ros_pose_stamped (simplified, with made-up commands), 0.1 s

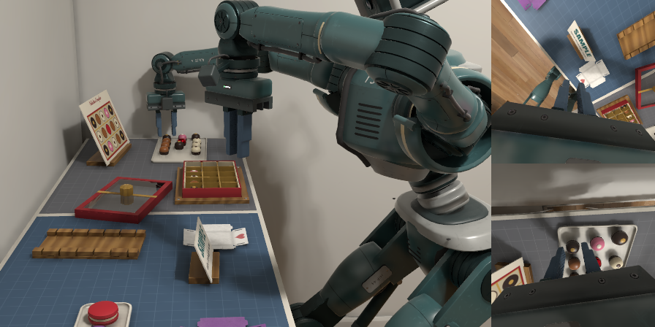R 452 -642 35, -1 0 -100, -100 -3 1, 32. L 410 163 205, -1 1 -100, 54 -84 -1, 16. Base. Camera 612 1070 467, -22 -93 -30, -97 23 2
right_pose: {position: {x: 0.4523, y: -0.6418, z: 0.0353}, orientation: {x: 0.718, y: -0.696, z: -0.004, w: 0.006}}
right_gripper: {position: 0.0315}
left_pose: {position: {x: 0.4104, y: 0.1631, z: 0.2051}, orientation: {x: -0.959, y: -0.283, z: 0.002, w: 0.004}}
left_gripper: {position: 0.0158}
base: {forward: 0.0000, left: 0.0000, turn_left: 0.000}

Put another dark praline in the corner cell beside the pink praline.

right_pose: {position: {x: 0.4525, y: -0.6424, z: 0.0280}, orientation: {x: 0.719, y: -0.695, z: -0.004, w: 0.006}}
left_pose: {position: {x: 0.4103, y: 0.1632, z: 0.2051}, orientation: {x: -0.959, y: -0.283, z: 0.002, w: 0.004}}
base: {forward: 0.0000, left: -0.0001, turn_left: 0.000}
